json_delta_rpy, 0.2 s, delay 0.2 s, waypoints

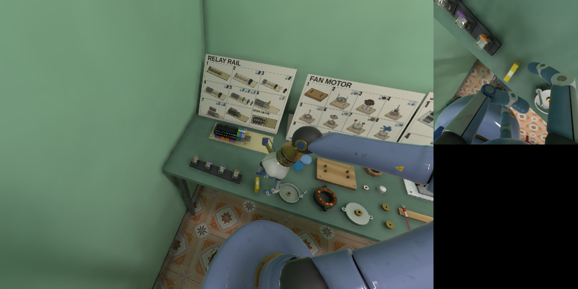R 352 131 77, -7 30 -95, 18 -93 -31, 70, tips 0 28 103, 44 25 147, -44 25 147. Base. Head 20 53. Camera 10 177 687, 57 21 -80, 35 -94 0

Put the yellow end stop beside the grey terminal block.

{"arm": {"position": {"x": -0.2, "y": 7.2, "z": -21.2}, "rotation": {"roll": 0.0, "pitch": 0.0, "yaw": -0.9}, "grip": 0.50, "thumb": {"thumb_x": 0.0, "thumb_y": -0.1, "thumb_z": -0.1}, "index": {"index_x": 1.0, "index_y": 0.0, "index_z": 0.5}, "middle": {"middle_x": -0.9, "middle_y": -0.1, "middle_z": 0.5}}, "base": {"forward": 0.0, "left": -0.1, "turn_left": 0.0}, "head": {"pan": -0.3, "tilt": -0.1}}
